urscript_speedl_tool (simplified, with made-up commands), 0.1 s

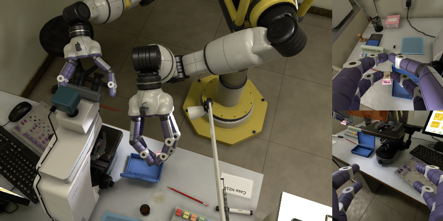R -324 1132 757, 15 53 -84, -98 0 -18, 158, tips 29 -92 235, 29 92 234, -29 92 234, -29 -92 235. L -43 1057 449, 8 65 -76, -98 21 7, 0, tips 29 12 234, 29 -10 234, -29 -24 234, -29 20 234. Camera 1274, -1 86 51, 100 1 0

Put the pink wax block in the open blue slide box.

right: speedl(in_tool([-0.001, 0.000, -0.001, 0.00, 0.00, 0.00]), a=5)
right: rq_move(55)
right: set_thumb([0.000, 0.000, 0.000])
right: set_index([0.000, 0.000, 0.000])
right: set_middle([0.000, 0.000, 0.000])
right: set_ring([0.000, 0.000, 0.000])
left: speedl(in_tool([-0.177, 0.097, 0.111, -0.37, 0.03, 0.00]), a=5)
left: rq_move(255)
left: set_thumb([0.000, 0.000, 0.000])
left: set_index([0.000, 0.000, 0.000])
left: set_middle([0.000, 0.000, 0.000])
left: set_ring([0.000, 0.000, 0.000])
